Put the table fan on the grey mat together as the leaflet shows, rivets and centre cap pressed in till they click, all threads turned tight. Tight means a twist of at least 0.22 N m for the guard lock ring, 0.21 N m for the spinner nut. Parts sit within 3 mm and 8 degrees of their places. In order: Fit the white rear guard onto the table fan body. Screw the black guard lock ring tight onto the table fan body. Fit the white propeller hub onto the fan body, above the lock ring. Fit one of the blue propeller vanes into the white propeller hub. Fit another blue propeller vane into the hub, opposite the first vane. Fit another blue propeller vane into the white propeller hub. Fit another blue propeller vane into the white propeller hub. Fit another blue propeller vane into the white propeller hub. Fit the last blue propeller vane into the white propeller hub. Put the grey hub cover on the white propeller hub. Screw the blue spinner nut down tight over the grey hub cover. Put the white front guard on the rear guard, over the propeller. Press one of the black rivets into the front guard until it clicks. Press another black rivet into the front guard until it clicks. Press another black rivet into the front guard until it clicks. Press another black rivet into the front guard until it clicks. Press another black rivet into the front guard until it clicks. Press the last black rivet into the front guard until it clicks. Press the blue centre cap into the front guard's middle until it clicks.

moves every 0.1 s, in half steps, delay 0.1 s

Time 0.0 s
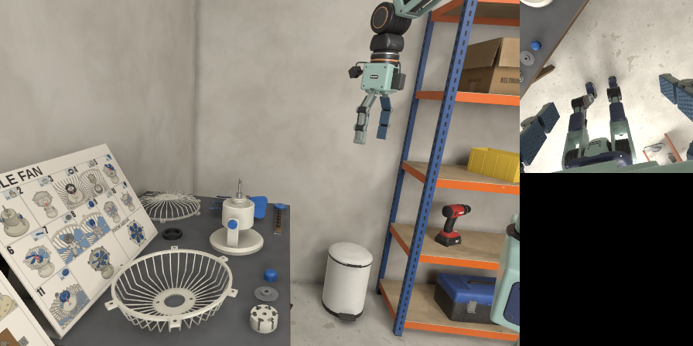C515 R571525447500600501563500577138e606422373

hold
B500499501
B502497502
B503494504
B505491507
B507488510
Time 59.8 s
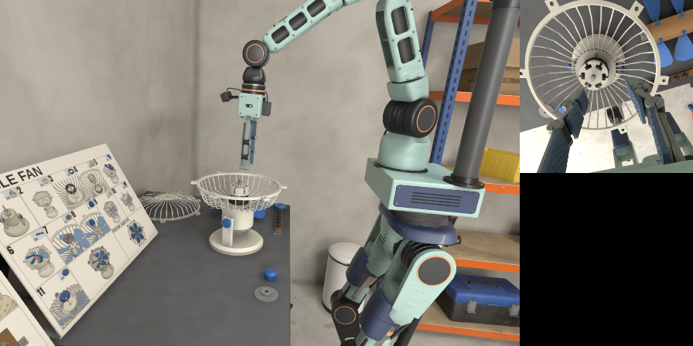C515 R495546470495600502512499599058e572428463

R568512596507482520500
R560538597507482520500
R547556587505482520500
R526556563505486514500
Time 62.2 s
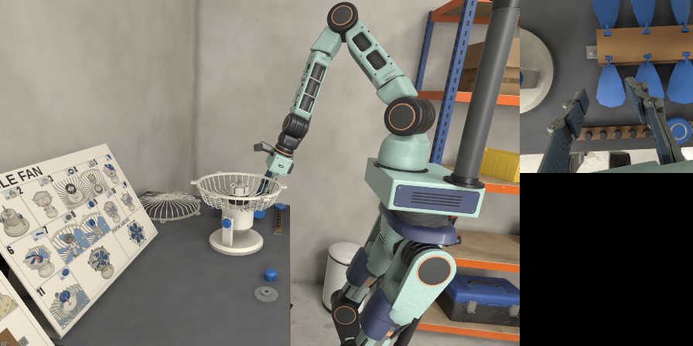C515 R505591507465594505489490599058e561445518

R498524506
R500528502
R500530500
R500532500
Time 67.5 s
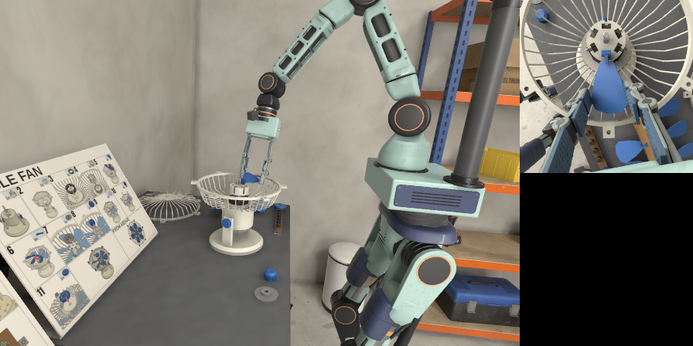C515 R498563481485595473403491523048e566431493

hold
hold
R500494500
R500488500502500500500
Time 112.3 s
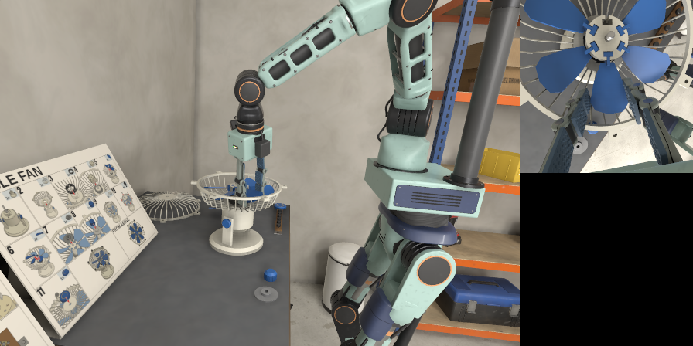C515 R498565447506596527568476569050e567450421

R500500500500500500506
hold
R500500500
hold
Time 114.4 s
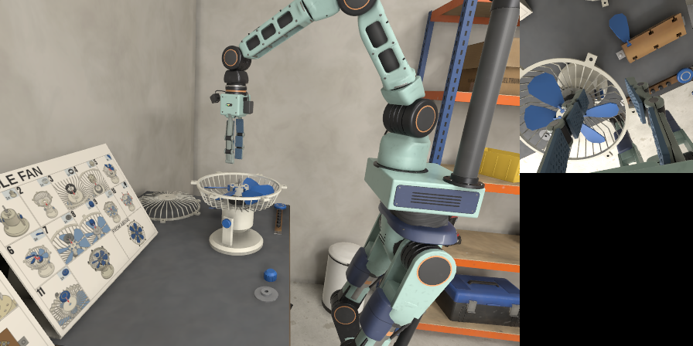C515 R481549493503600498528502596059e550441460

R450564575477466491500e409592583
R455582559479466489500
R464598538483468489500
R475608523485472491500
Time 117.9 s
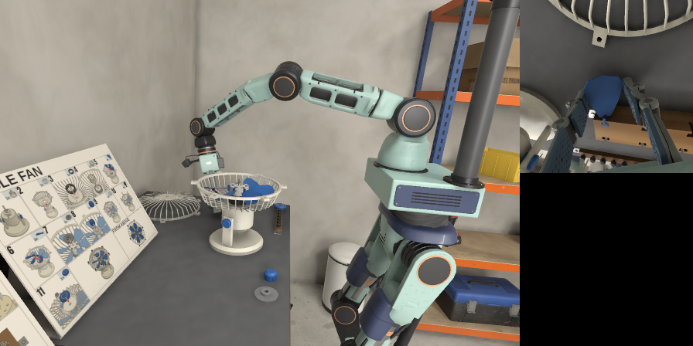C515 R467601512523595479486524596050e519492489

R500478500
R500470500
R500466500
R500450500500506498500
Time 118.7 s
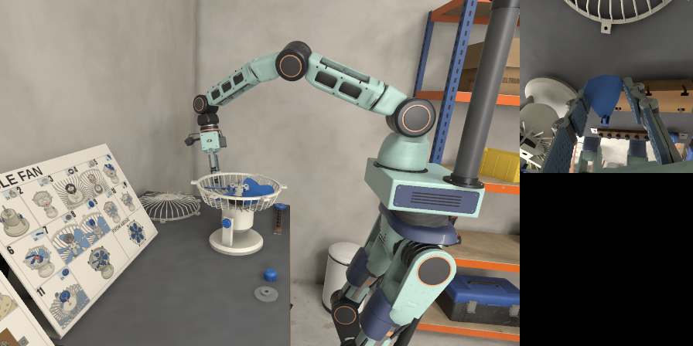C515 R467578512518595476503524597050e523478488

R514388459498554502500e550406461
R521408441500552500500e557408451
R528428424500550500500e563414440
R535458410500548500500
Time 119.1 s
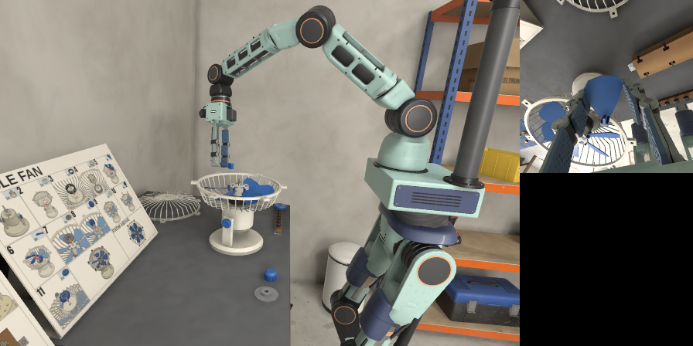C515 R471556501504596471541524588050e534456479

R539486406500546500500
R534514424502534500500
R529530442502522500500
R516534469500510500500
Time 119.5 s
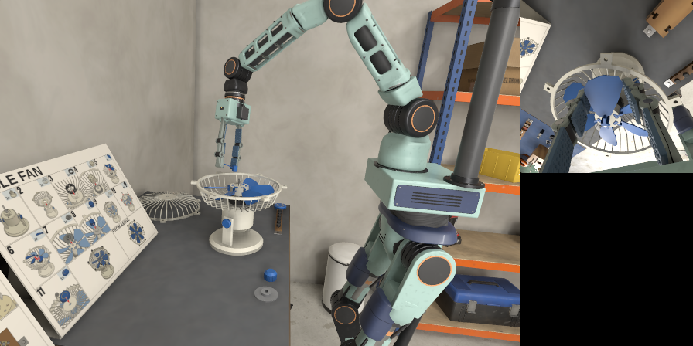C515 R479554483495596472565524572050e547443466

R507530488
R502518498
hold
hold
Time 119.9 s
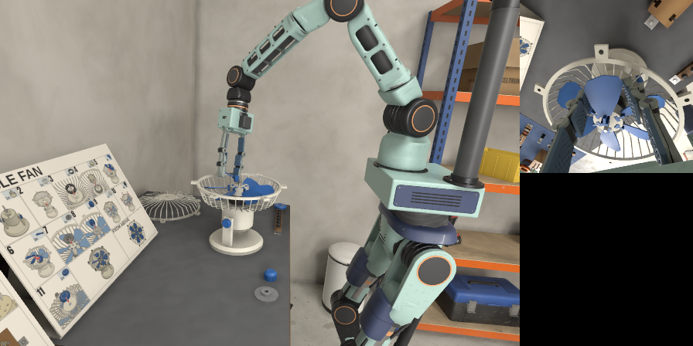C515 R480560480494596472567525570050e548442464

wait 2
R498502502
R498504502
R500506500
R500508500
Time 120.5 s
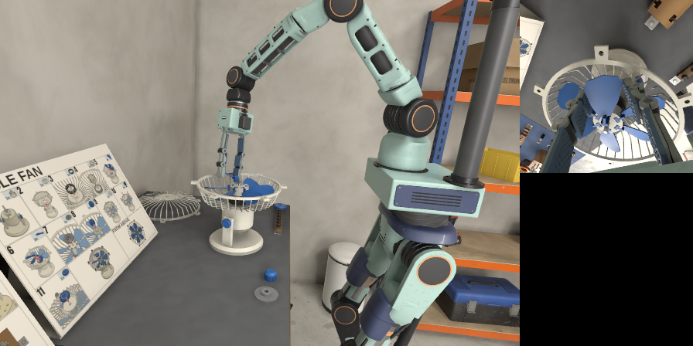C515 R480560480494596472567525570050e547443464

R500510500
R500508502
R502508502
hold
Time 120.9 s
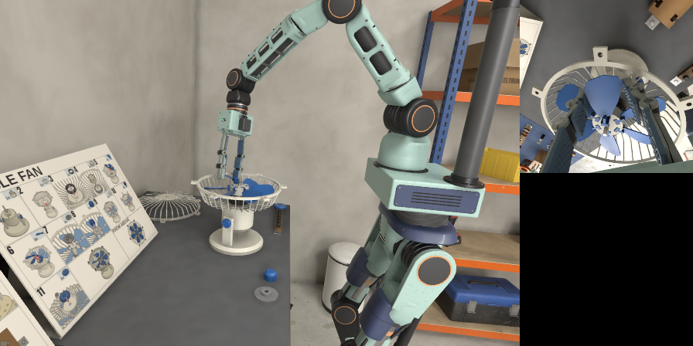C515 R480562480494596472567525570050e546443465

hold
hold
hold
R498502500
R500504500
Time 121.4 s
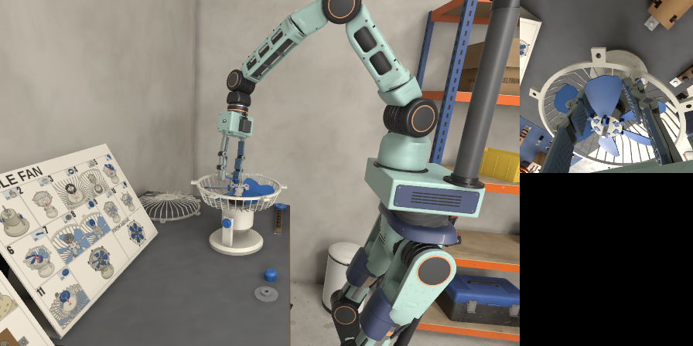C515 R480562480494596472567525570050e546444465

R500510500
R500514500
R500512500
R500506498
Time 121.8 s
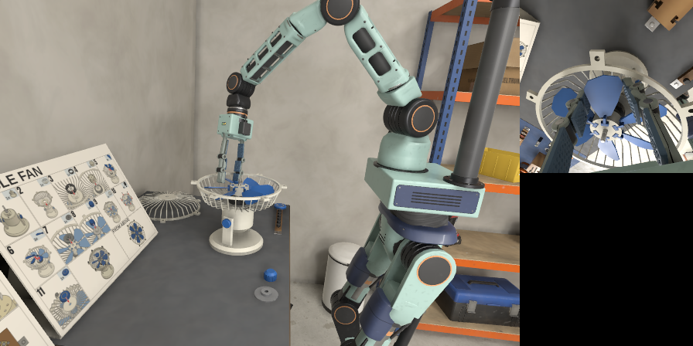C515 R480565480494596472567525570050e545445465

hold
R500502500500500500510
R500502500500500500506
hold
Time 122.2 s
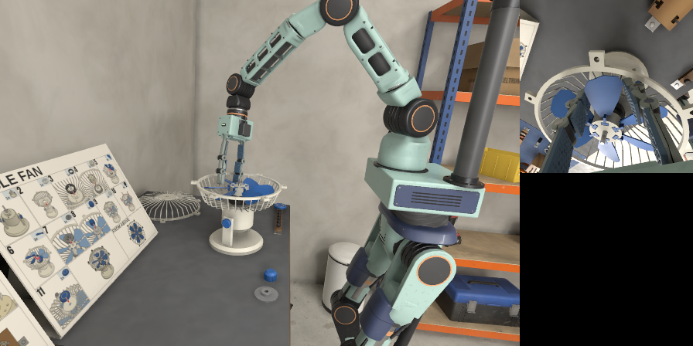C515 R480565480494596472567525570055e545445465

hold
hold
hold
R500486500
R500472500
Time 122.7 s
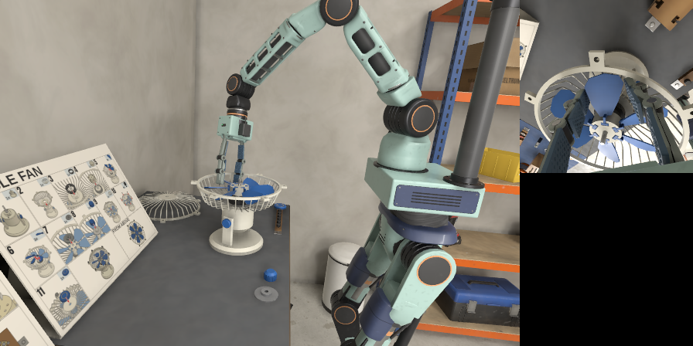C515 R480565480494596472567525570056e545445465

R502456500
R500448498
R503448490e527480488
R507452476500500500482
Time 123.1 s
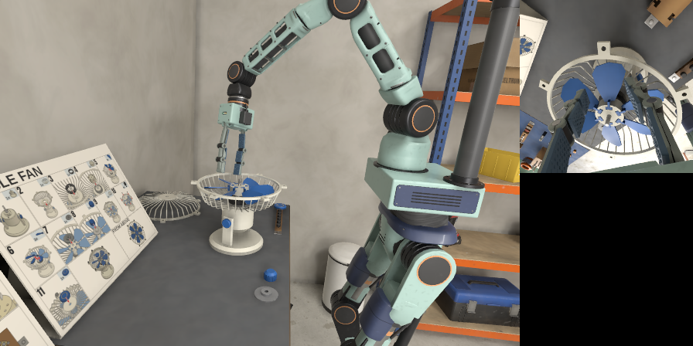C515 R480555480493596472567525570056e549441465

R517460443502500500500
R525468416504500498500
R532482398508500498500
R531492388512500497500
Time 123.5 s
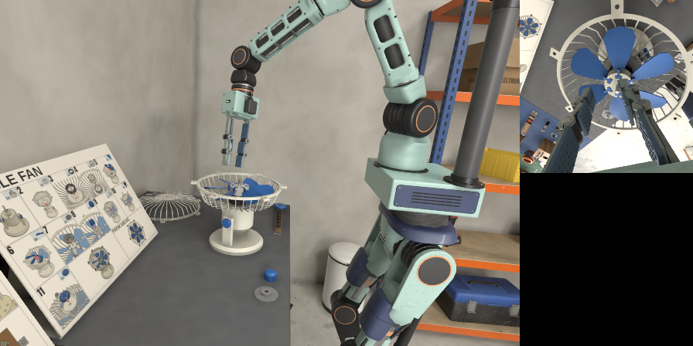C515 R485547466494596474567523570038e558435460

R533502388514500497500
R533510386514498495500
R532522390514498495500e524510438
R532534392514500497500e518518431
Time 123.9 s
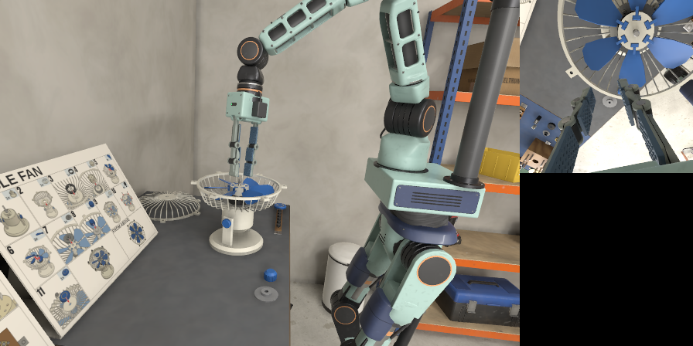C515 R492548440496599484568514572038e568433449

R532552402514500497500e510526431
R531568418512500497500e500536434
R532586432512500497500
R535594444510502497500
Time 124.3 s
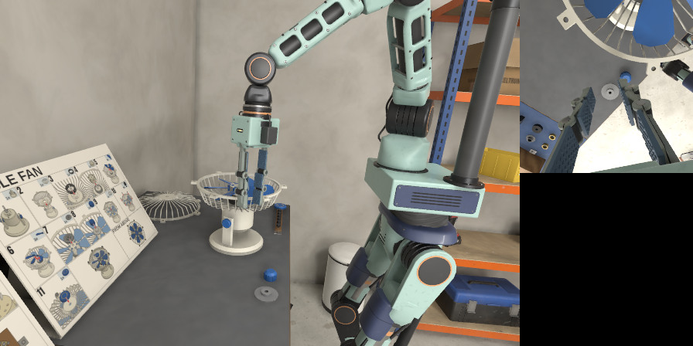C515 R499561420499600495568505573038e570439434

R541596446508500498500
R541594446
R535586450
R530580458
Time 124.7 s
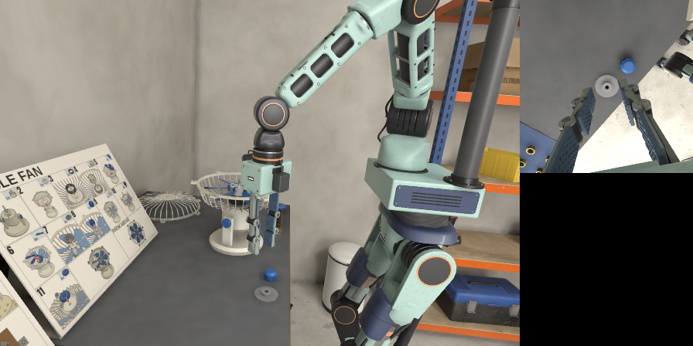C515 R507582408500600500568499573038e569449421

R515558475
R504536492
R500516500
hold
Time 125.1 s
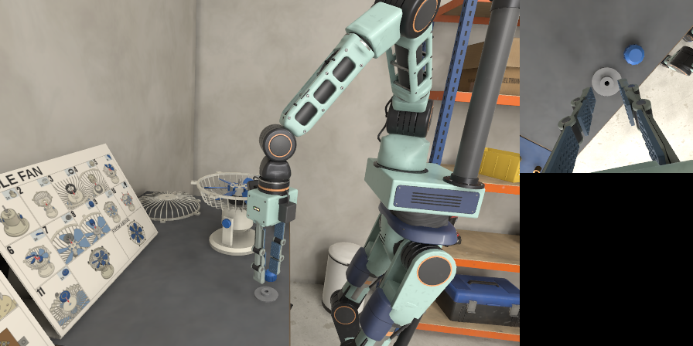C515 R510593403500600500568500573038e566457415

hold
hold
hold
R502514498
R504530498
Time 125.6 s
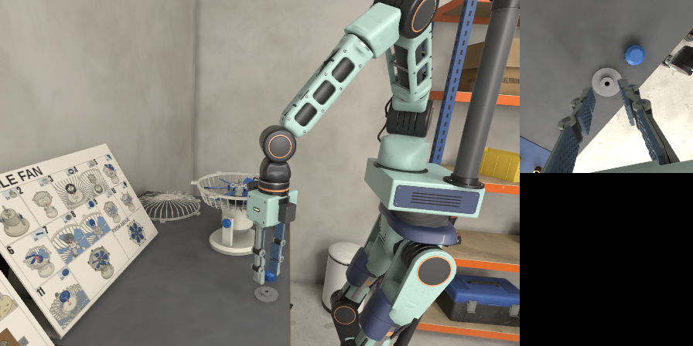C515 R510594403500600500568500573038e565457415

R504540500
R502538500
R500530500
R500518500
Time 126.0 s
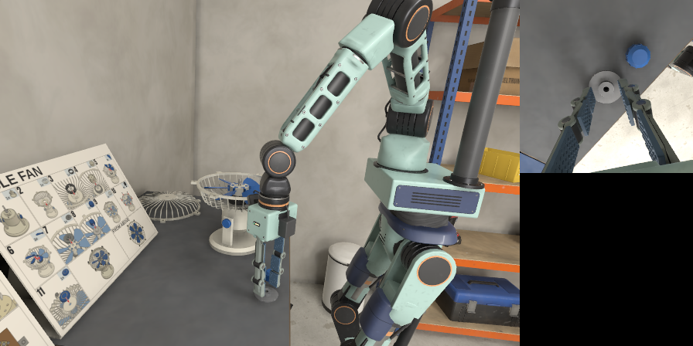C515 R510602403500600500568500573038e562461413

R500508500
hold
hold
R500500502500502500462
hold
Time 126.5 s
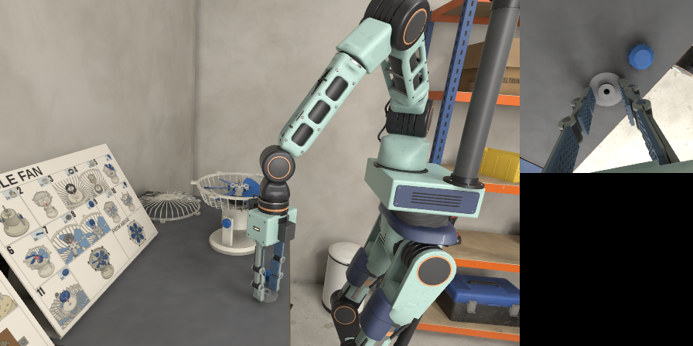C515 R510604403500600500568500573038e561463413

R500500500
hold
hold
hold
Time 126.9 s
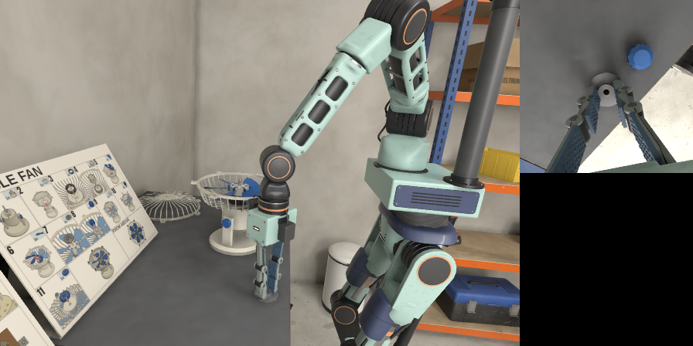C515 R510604403500600500569500573023e561463413

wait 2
R500486500e512494495
R500468502e520482501
R498444506
R493424516
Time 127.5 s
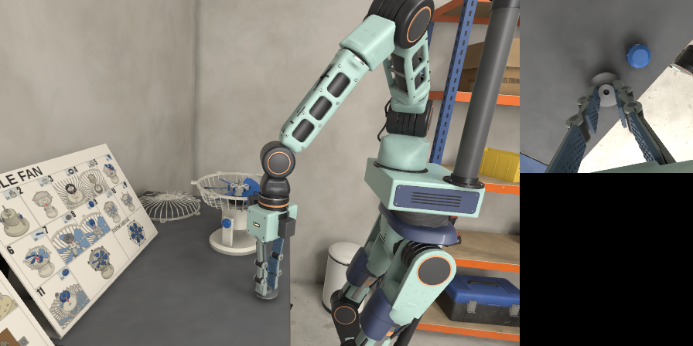C515 R510600403500600499569500573023e563461413

R488404529
R482392541
R479390549
R473392556
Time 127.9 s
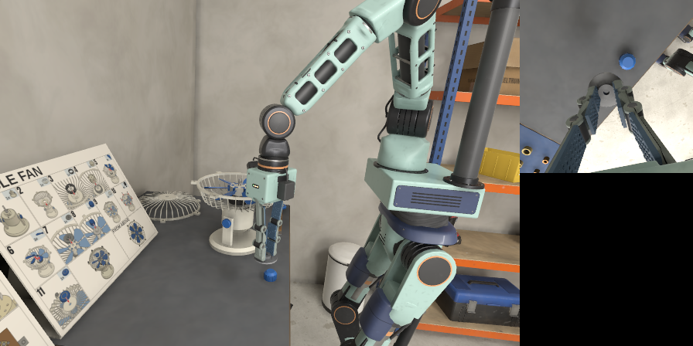C515 R508580409500600499569501573023e570449421

R470398564
R466406572
R463424586e500472542
R460442601e490482539
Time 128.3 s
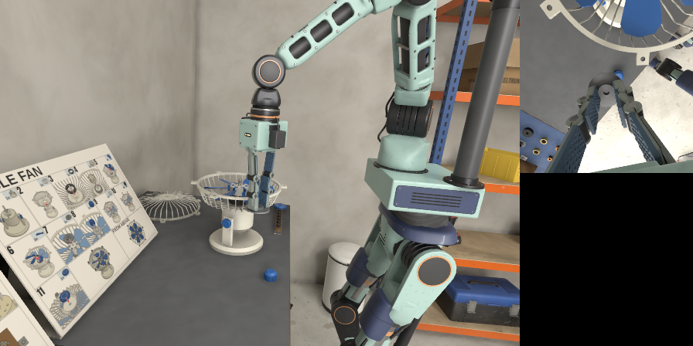C515 R502557423500600499569501573023e574438433

R460468611e478490539
R465490616e468500534
R468506608
R474514596
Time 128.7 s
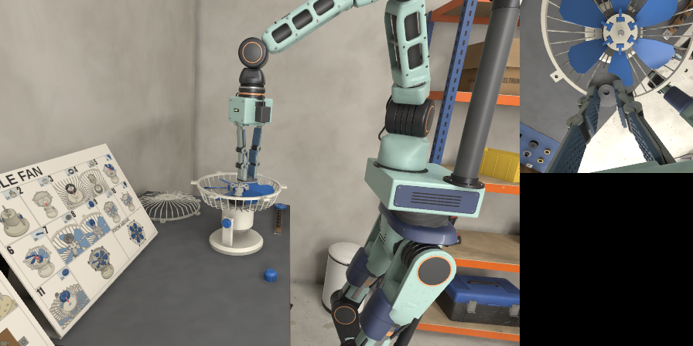C515 R494549447500600499569500573023e569435442

R480514569
R486510543
R495504516
R498500504
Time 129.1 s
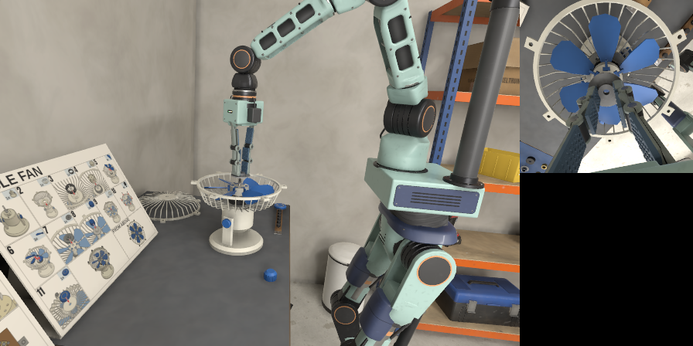C515 R489552463500600500569500573023e562437447

hold
R500500500
hold
R500506500
R500512500
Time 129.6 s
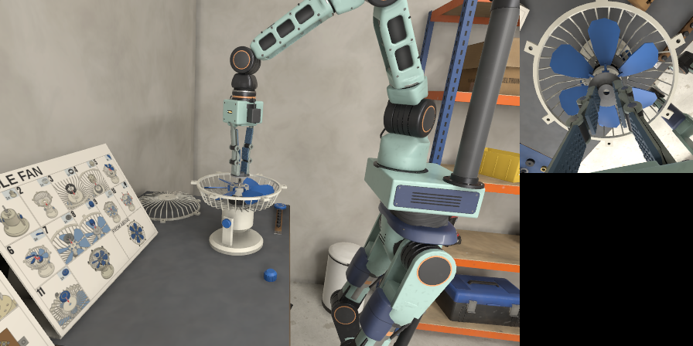C515 R489552464500600500569500573023e562437447

R500516500
R500518498
R500522498
R500524500
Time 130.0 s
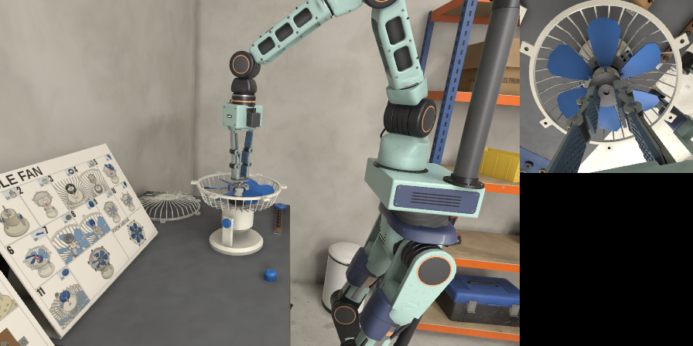C515 R489555464500600500569500573023e561438446

R500520502
R500512500
R500504500
hold
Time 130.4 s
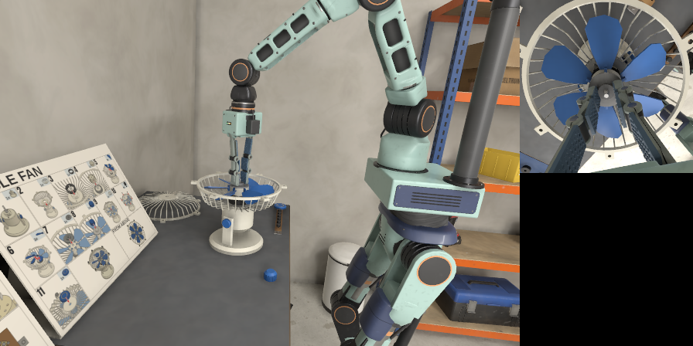C515 R489559464500600500569500573023e559440446

hold
R500502500500500500513
hold
hold
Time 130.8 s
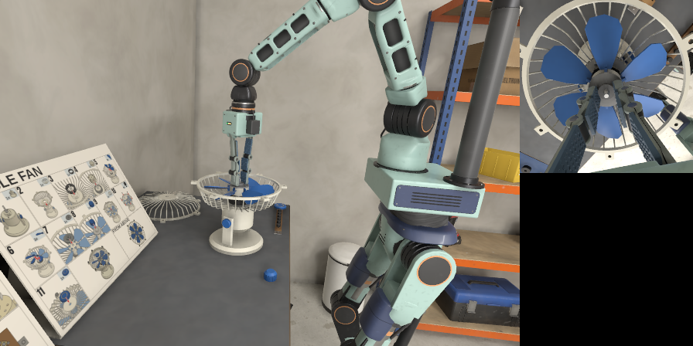C515 R489559464500600500569500573025e559439446

R500500500
hold
hold
R500492500
R500480500
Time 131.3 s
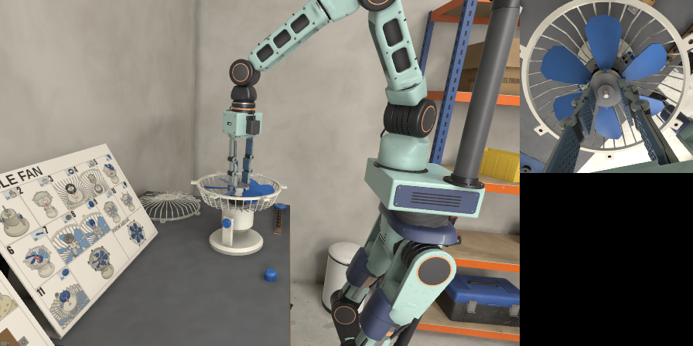C515 R489559464500600500569500573036e559439446

R500466498500498500500
R502458494
R505456478500492500500
R511462455500478500500
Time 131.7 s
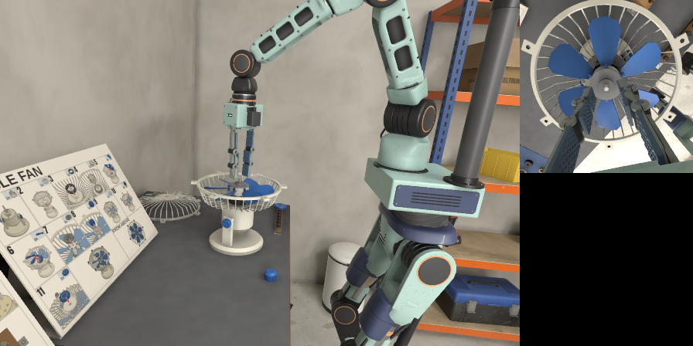C515 R489553463500600500568500573036e562437447

R516472431500458500508
R523482409500434498500e529490488
R528498398500418498500e523494485
R534516392500410500500e517498485
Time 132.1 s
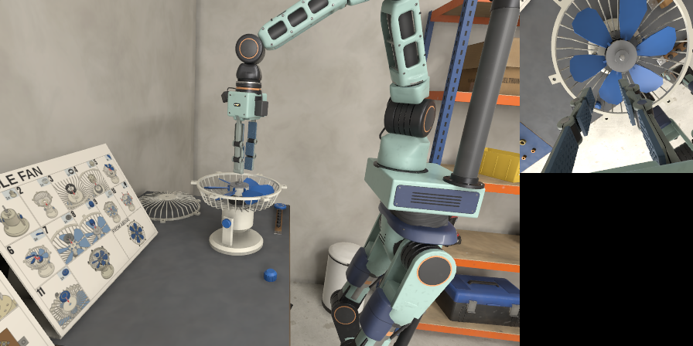C515 R493546449500600500542500591043e569433446

R538538400498408500500
R545558409498408500500
R548578429500408498500
R549592451500406498500
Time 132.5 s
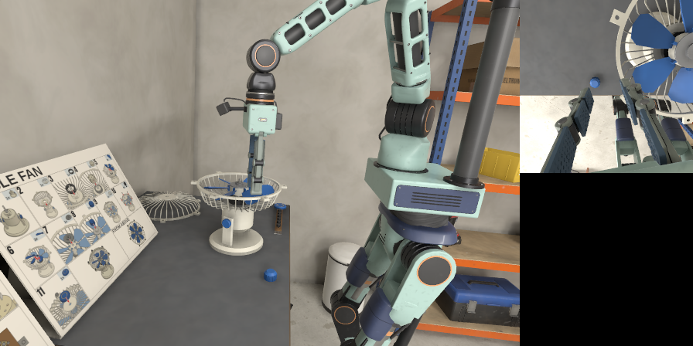C515 R501554427500600500473500596044e571434442

R544604471498408500500
R535606490496412500500
R528604498498424498500
R516596501498448500500e449542483
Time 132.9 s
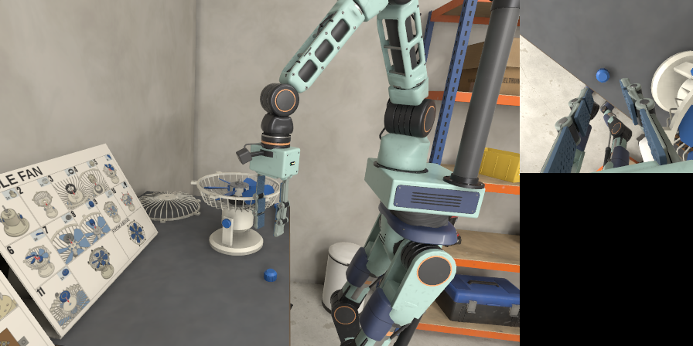C515 R510576419500600501417500556044e564440439

R508574500498472500500
R504550502
R502528502
R500510502
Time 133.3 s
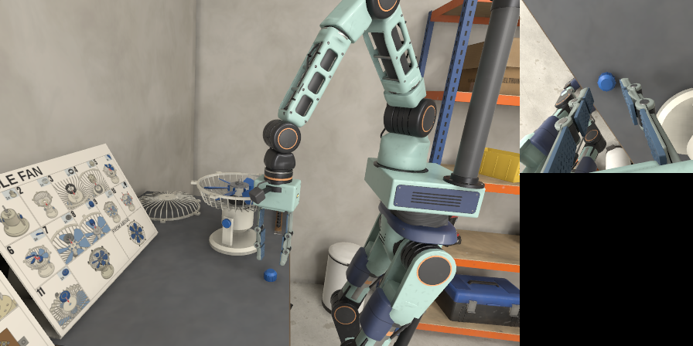C515 R513593419500600500405500533044e554448435

hold
R500498500500498500500
hold
hold
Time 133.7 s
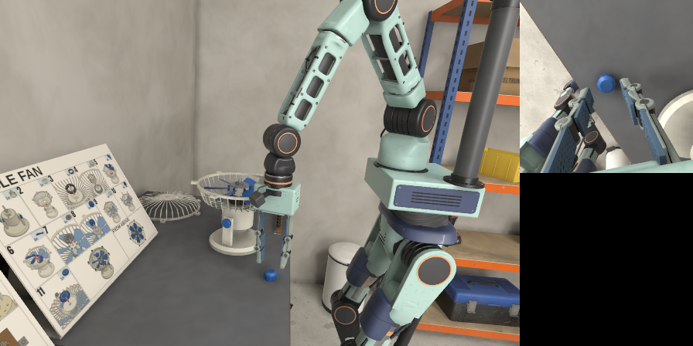C515 R513594419500600500405500532044e554449435

R500514500
R498528500
R498536500
R500538500
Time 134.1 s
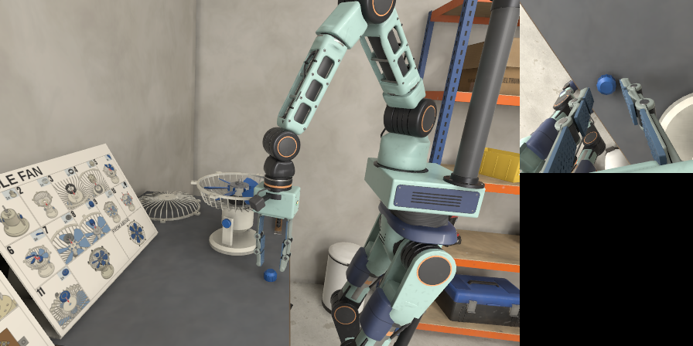C515 R513597419500600500405500532044e552451435

R502530502
R500518500
R500508500
hold
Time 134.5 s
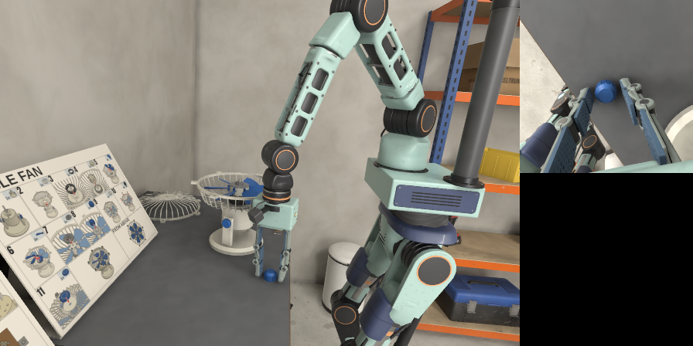C515 R513604419500600500405500532044e548455433

R500500500
R500500500500502500460
R500500500500502500460
R500500500500500500460
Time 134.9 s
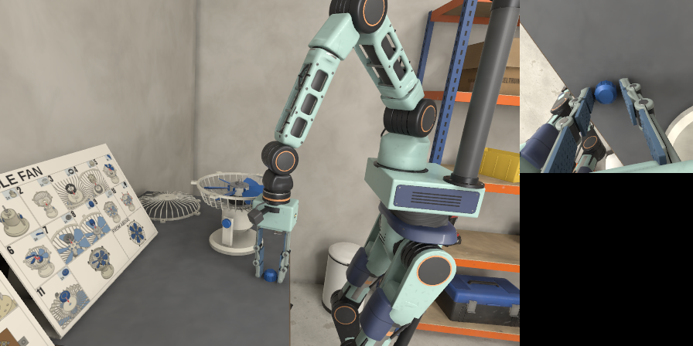C515 R513604419500600500406500533038e548455433

R500500500500498500467
hold
hold
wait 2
R500486500
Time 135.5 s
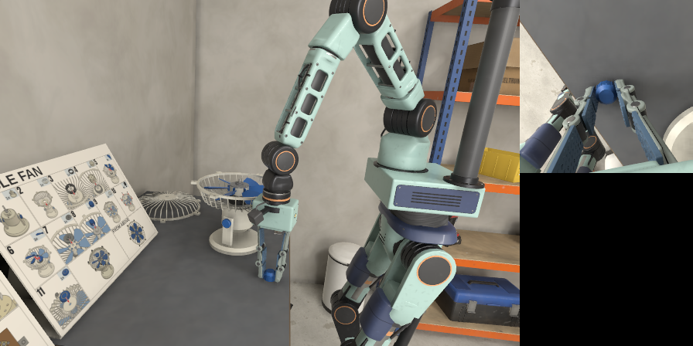C515 R513604419500600500405500532028e548455433

R500468500
R498440500500492500500
R494420498500480500500
R488402497500452500500
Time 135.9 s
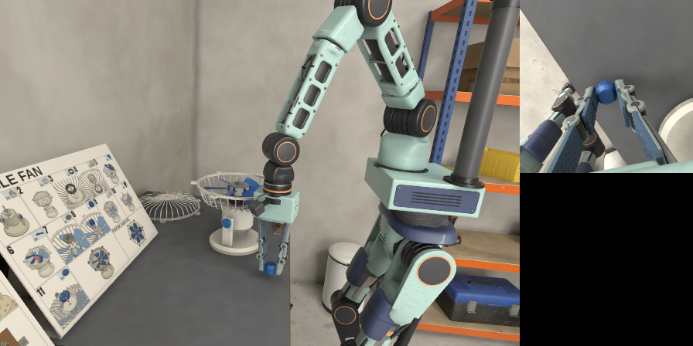C515 R512597419500600500405500530028e552450435

R478392499500426498500e537446550
R466390504500412498500
R457390513500404498500
R450396531500402500500
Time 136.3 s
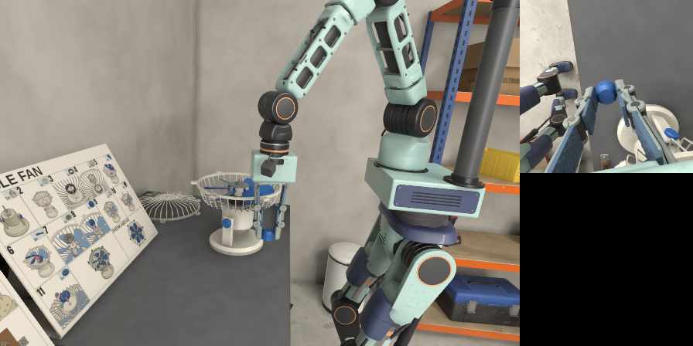C515 R508574419500600500402500481028e560438446

R449408551498404500500
R450422573498402498500
R455442593500404498500
R462468604500404500500e501492554
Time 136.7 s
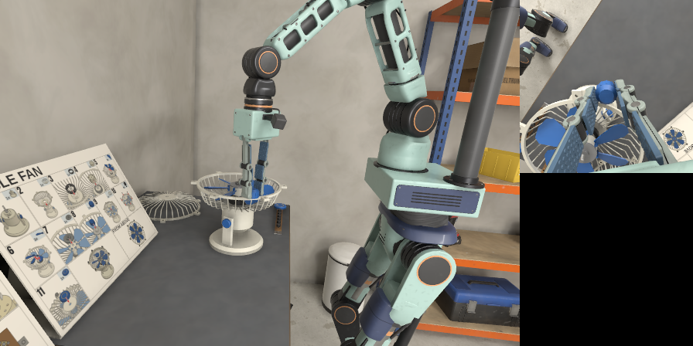C515 R497553430500600500441500419028e562433461

R468488606500410500500e497498548
R481502583500436500500e494502536
R489508559500462500500
R493512547500472500500e492504529
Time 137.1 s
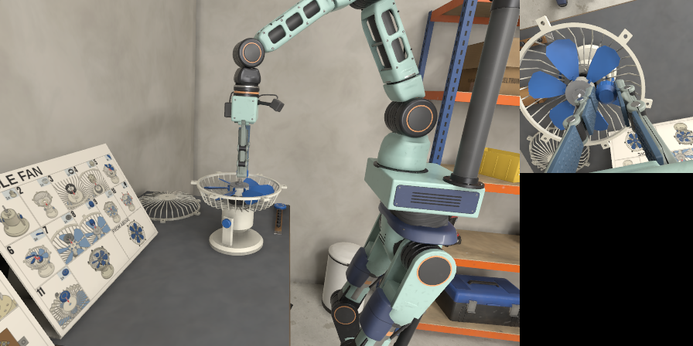C515 R491549452500600499500499400028e562432472

R493512545500478500500e487506551
R494510540500488500500e489508555
R496506530500494502500e494506538
R499504514
